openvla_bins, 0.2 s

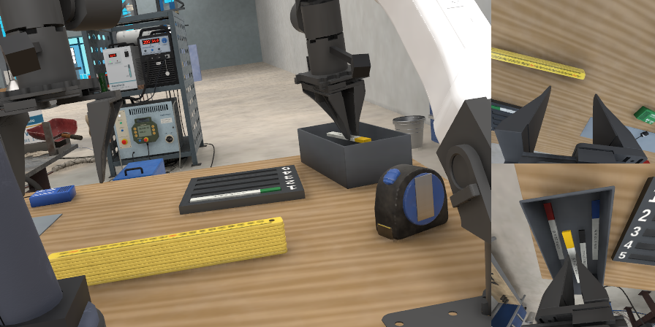R 161 -50 760, 20 92 34, -93 29 -22, 11. L -181 14 482, 16 97 20, -98 18 -8, 75. Camera 203, -14 -97 -22

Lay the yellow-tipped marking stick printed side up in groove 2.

98 101 111 129 81 120 21 128 128 128 128 128 128 255
